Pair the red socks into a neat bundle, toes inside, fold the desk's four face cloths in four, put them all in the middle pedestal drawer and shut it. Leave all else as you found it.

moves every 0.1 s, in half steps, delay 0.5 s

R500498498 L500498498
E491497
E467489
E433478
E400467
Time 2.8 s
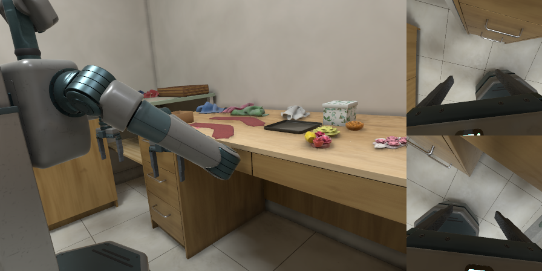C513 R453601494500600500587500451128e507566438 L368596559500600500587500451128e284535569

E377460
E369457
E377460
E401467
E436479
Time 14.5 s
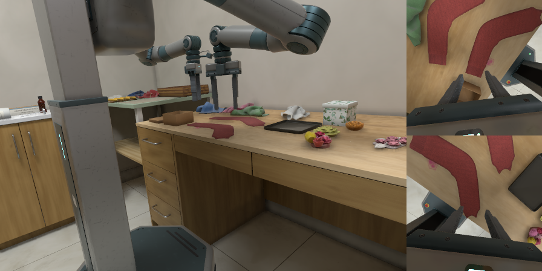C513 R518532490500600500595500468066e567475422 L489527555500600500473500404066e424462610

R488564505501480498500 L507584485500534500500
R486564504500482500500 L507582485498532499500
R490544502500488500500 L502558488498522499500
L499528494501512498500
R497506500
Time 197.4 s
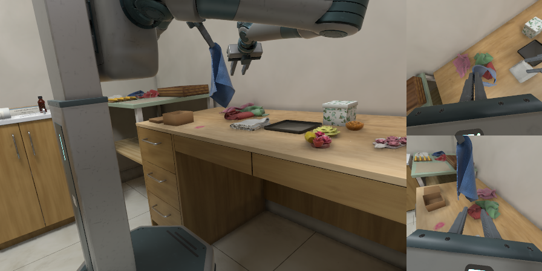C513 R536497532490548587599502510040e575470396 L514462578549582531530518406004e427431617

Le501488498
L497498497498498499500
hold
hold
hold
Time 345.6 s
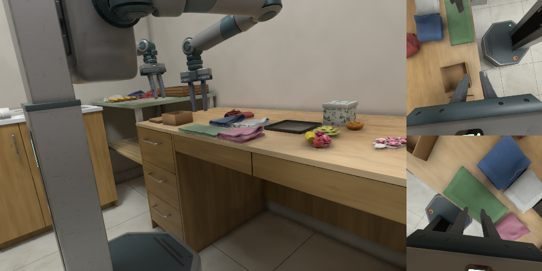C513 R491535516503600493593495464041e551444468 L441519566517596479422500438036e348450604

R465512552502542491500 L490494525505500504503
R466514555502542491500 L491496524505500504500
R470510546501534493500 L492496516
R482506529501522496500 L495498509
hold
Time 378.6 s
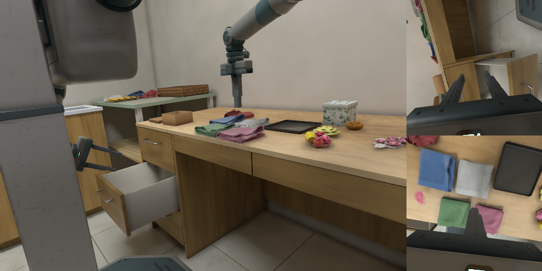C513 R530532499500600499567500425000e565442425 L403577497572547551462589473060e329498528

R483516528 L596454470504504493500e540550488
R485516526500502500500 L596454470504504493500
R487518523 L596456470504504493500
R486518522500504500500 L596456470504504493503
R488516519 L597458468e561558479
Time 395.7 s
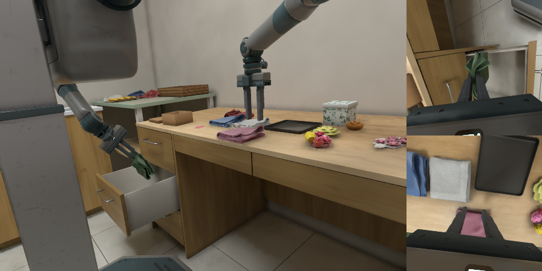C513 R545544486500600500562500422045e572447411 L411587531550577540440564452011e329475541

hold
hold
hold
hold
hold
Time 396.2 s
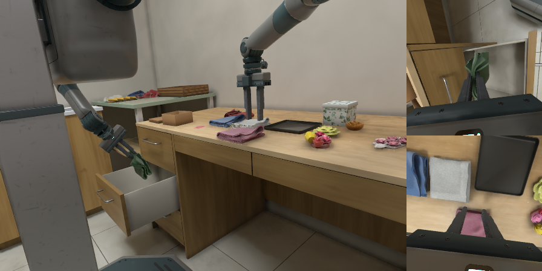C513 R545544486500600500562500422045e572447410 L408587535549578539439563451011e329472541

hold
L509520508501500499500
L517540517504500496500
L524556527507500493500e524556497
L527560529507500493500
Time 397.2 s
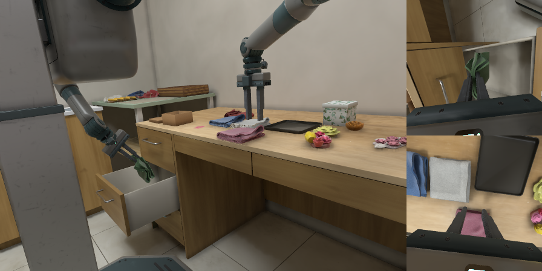C513 R545544486500600500562500422045e572447410 L412596539552575541441566453011e332480541

L540556533504500496500
L543556536504500496500
L546556535504500496500
L548556537504500496500
L548554537504500496500e550554488
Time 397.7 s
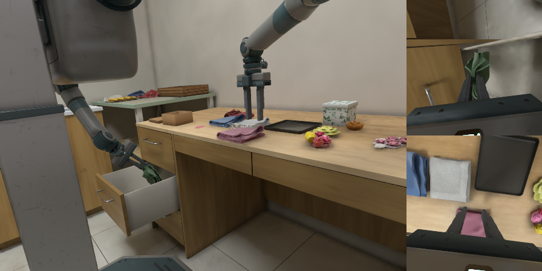C513 R545544486500600500562500422045e572447410 L419609546555571545445571456011e337493538

L545552537504498496500e550552488
L545550534e552550487
L542546534504500498500e547548486
L540544533504500498500e547546486
L537542530503500497500e546544484
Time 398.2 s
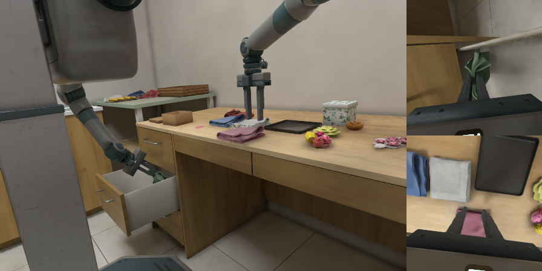C513 R545544486500600500562500422045e572447410 L429621553557568546447574458011e346504536

L536538526e546540484
L524524518501500499500e533528489
hold
L503502503
hold
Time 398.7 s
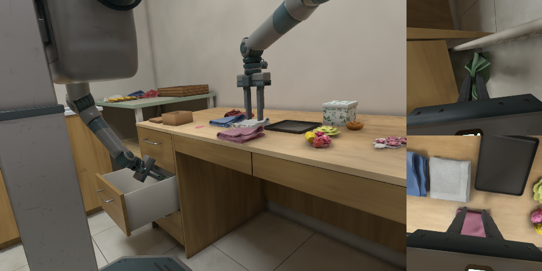C513 R545544486500600500562500422045e572447411 L438632561559565548449576459011e356514533

hold
L500498497501500499500
hold
hold
hold
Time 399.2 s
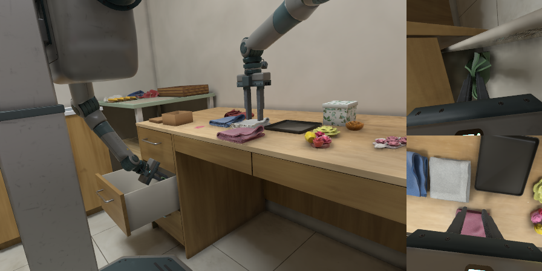C513 R545544486500600500562500422045e572447411 L441635563559565548449576459011e359517531

L500496500
hold
hold
hold
hold
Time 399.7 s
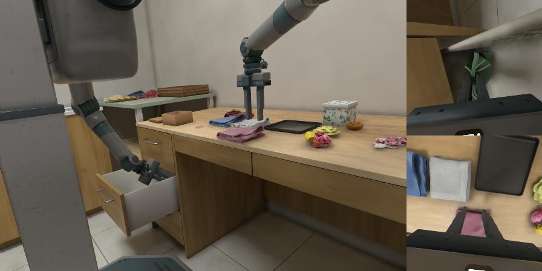C513 R545544486500600500562500422045e572447411 L441635563559565548450576460011e359518531

hold
hold
hold
L497508497
L493520493500500500500
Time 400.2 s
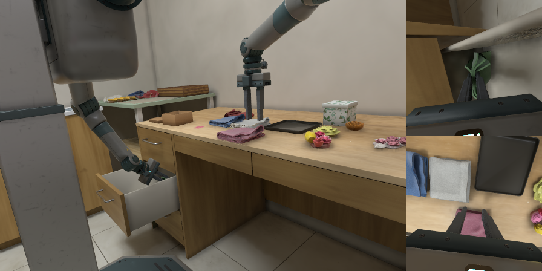C513 R545544486500600500562500422045e572447411 L441635563559565548450576460011e359517531

L488530489499500501500
L485532487496498504500
L482534484496498507500
L478536480495500509500
L472538475494500510500
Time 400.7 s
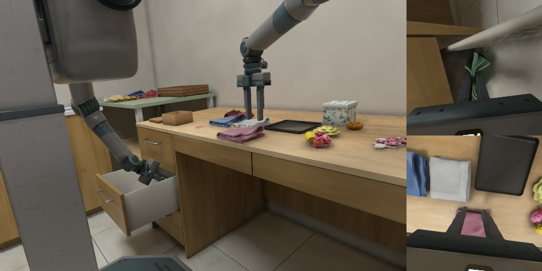C513 R545544486500600500562500422045e572447411 L441637563559565548450576460011e360518530

L466538472489500512500
L464538471489500512500
L464538471488500513500
L463538470490500515500
L466534470490500515500e511504502
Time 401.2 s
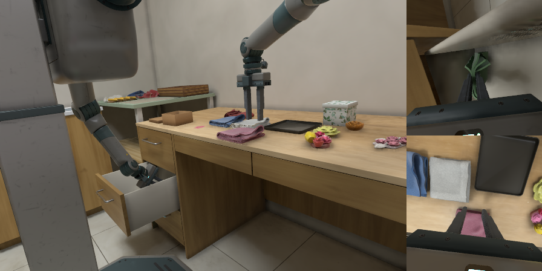C513 R545544486500600500562500422045e572447411 L437645560556569546446572457011e361522528

L467532471491500513500e511502502
L472526475491500510500e510502504
L472524478491500510500
L475518480491500510500
L484512485
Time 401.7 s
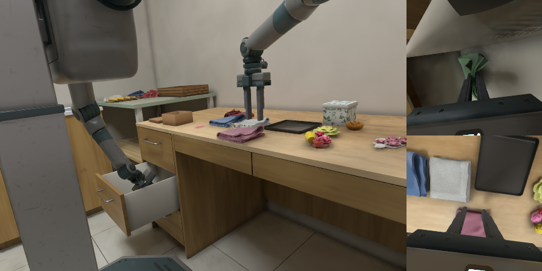C513 R545544486500600500562500422045e572447411 L429653554549578540440563452011e362523526

L491504492
hold
L499498499499500501500
L499498499
hold
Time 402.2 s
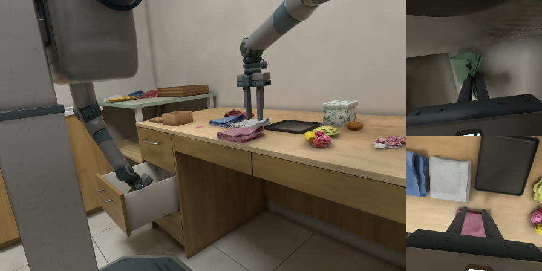C513 R545544486500600500562500422045e572447411 L424658549543583535435556448011e363523527

hold
L501498499500500500507
L503498500499500501525
L503498500497500503500
L503498500496500504500
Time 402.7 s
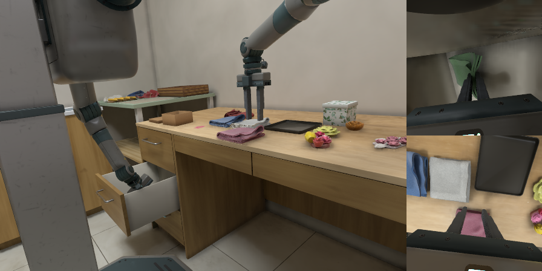C513 R545544486500600500562500422045e572447411 L423658549543584534435555447011e363523527

L493496493495500509500
L484490485491500513500
L470484476487500518500
L464478471484500518500
L466468472487500515500
L472458478491500510500
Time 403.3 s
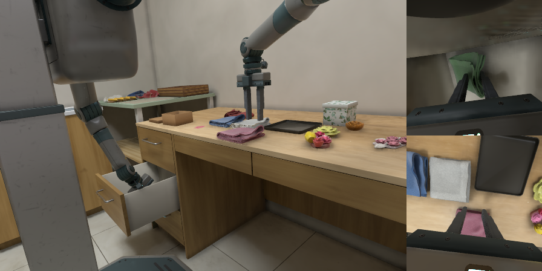C513 R545544486500600500562500422045e572447411 L424658549541585533434553447036e364522529

L479446481493500507500
L482436484496500504503
L485428487500500500500
L488424487503500497503
L491418486507500493500e459450517
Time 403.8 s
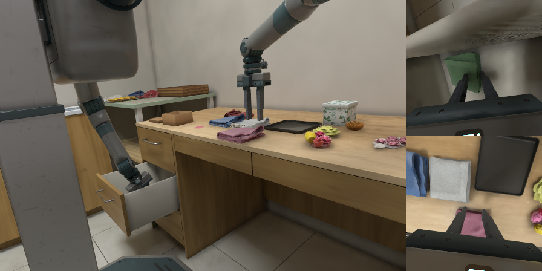C513 R545544486500600500562500422045e572447411 L418654544532591526429541443036e364513537

L493414486509500490503
L493414486511500488500
L495416488510500485503
L496418486510500485500
L498422485510500485503
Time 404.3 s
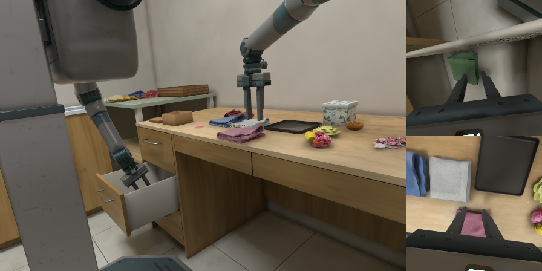C513 R545544486500600500562500422045e572447411 L414641541530592525428539442042e357502543

L500424482512500487500
L502428483512502487504
L503430481512502487500
L506436481510500485500
L503454484508500488500
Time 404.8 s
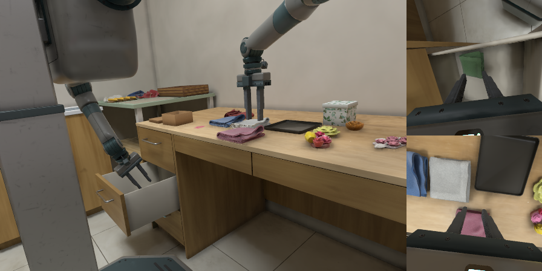C513 R545544486500600500562500422045e572447411 L413623539538587531432549445051e347493544

hold
hold
hold
hold
R500512497 L508482488504500496500e504500504
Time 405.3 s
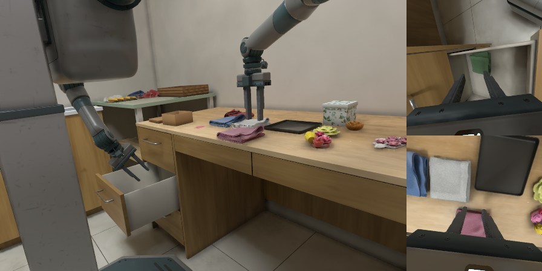C513 R545544486500600500562500422045e572447411 L413609535546580537437559449055e340488542

R501528499501498499500 L516464476507500493500
R501538499 L523450465509500490500
R501540499 L529446459512500489500
R500538497 L534444450511500488500
R500540497 L542444444512500487500
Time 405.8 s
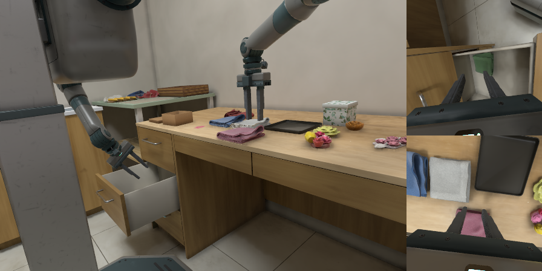C513 R545544486500600500562500422045e572447411 L414607534548579539439562451055e340488542

R500534497 L547442438512500487500
R500528497 L550442432513500485500
R497516495 L555442429512500484500e523556477
R493506493 L555442426512500484500
R488500489 L559442424512500487500
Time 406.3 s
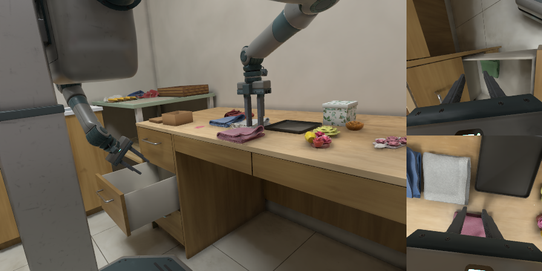C513 R545553486500600500563500422045e571453412 L420596525554572544444570455055e340491541

R485500487 L560444423512500487500
R483500483 L562448424512500487500
R479498481 L563450425510500485504e544578456
R476498479 L562452427509500487500e550578453
R473498476 L564454428509500490500e554576451
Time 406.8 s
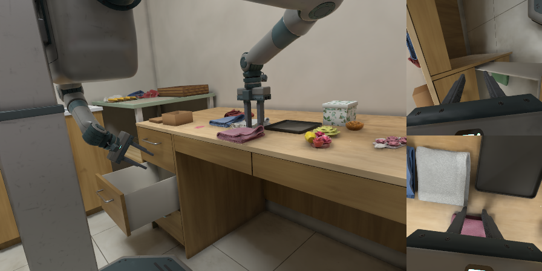C513 R545556486500600500563500422045e571455412 L431584511561562550452579462055e344502536

R472498475 L564454428509500490500e555576444
R472498475 L566456428509500490504e559574440
R475498477 L565458429509500490500e558570437
R478498480 L565460429509500490500e563566435
R481498483 L564460431508500491500e564562434
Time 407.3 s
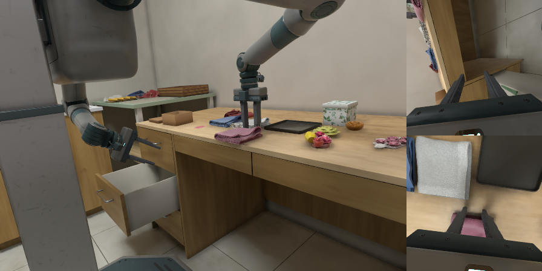C513 R540557482501600501563500422045e571455410 L444574495566552554459585467059e352519526

R487496488 L564460431506500490500e552558423
R497486497 L567460431506500490500e540556413
R506474508 L565462432505500491500e540550410
R518454522 L567464431507500493500e535546403
R525442532 L565464432505500494500e538542406
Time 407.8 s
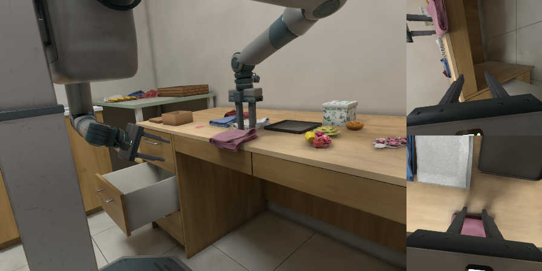C513 R535556478501600501563500422045e572455409 L458565480570544557466590473063e365534512

R531440541 L561466437505500494500
R533444545 L559470443505502494500
R534456552501500499500e490474526 L553472449
R535468557503500497503 L547476453504502496500
R537478570505500494500 L543478458501500496500
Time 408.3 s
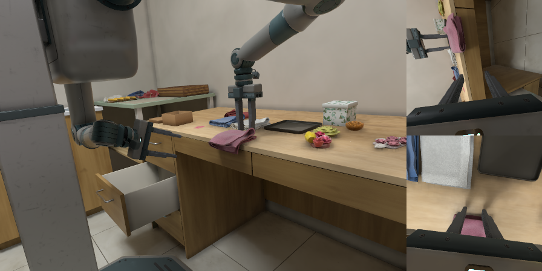C513 R537550480500600500563500422045e572451409 L472558466572537559471593477063e373544493

R537482576508500491500 L537480461501500496500e532510451
R539486583508500488500 L536482465501500496500e527506454
R539488585509500487500 L532484467e527506460
R538490587509500487500 L531488471
R538494584511500488505 L528488474501500499503
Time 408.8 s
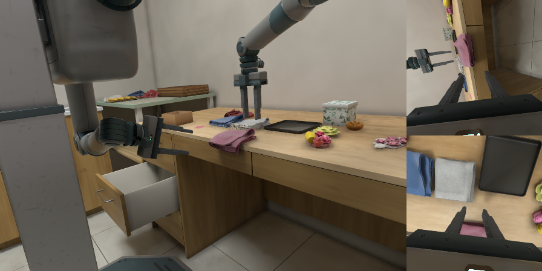C513 R545542491501600501563500422048e570446415 L483552455573533560474594480063e383550479

R537496578509500490500 L528490477
R537500573508500491503 L527492481
R535504569507500493500e467516546 L527492484
R534510567507500493504e463514550 L526494488500502500504
R532514566507500493500e462522549 L526496491
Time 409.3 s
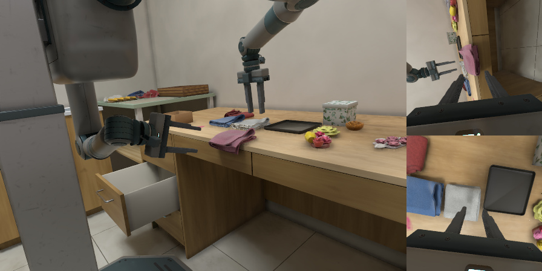C513 R553540509509599507563500422053e564447425 L490549449574531560476595480066e389551471

R529516561507500493500e463528545 L524496494
R521512540e474522530 L515498495500500500500
R511506521 L507498498
hold
hold
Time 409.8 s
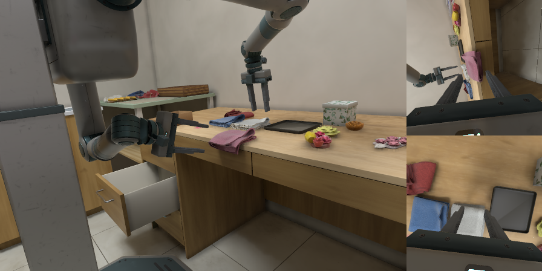C513 R561541524514598511563500422060e557450435 L497548446574531560476595481070e394552467

L499498499
hold
hold
L510510506505500494507
L524522516508500488514
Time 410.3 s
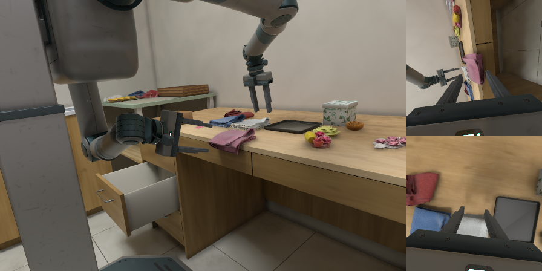C513 R564543530517598513563500422060e554452439 L499548445574531560476595481070e396552466

L533530523512500484500
L536530526510502485508e521496537
L536526526509502490500e523496534
L536518526507502493500e525496530
L537512527504500496500e524496524
L539506532
L540502533
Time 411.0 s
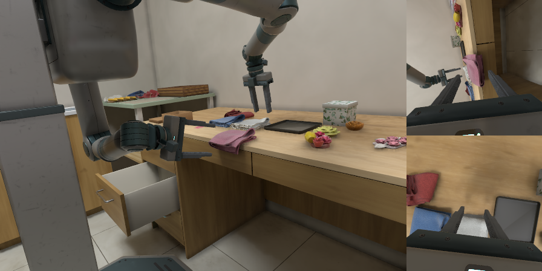C513 R564543530517598513563500422060e554452439 L503551448575523561482597485092e398551470

L540502533
L534500528
L524500521500500500497
hold
L503498503500502500497
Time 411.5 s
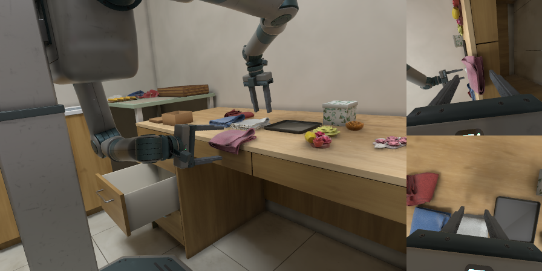C513 R564543530517598513563500422060e554452439 L511555454577517562487599489092e403550475

L497496497
L494496495500500500497
hold
L496498496500500500497
L499498499
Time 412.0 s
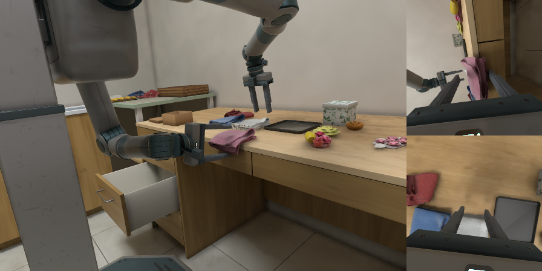C513 R564543530517598513563500422060e554452439 L517555459577517562487599489086e406550477

L499498499500500500497
hold
L499498499500500500497
hold
L499498499500500500497
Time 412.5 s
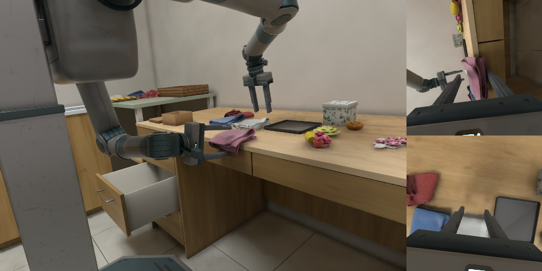C513 R564543530517598513563500422060e554452439 L516555458577517562486598489080e405550477

hold
L500498500500500500497
hold
L499498499501500499497
L497498500
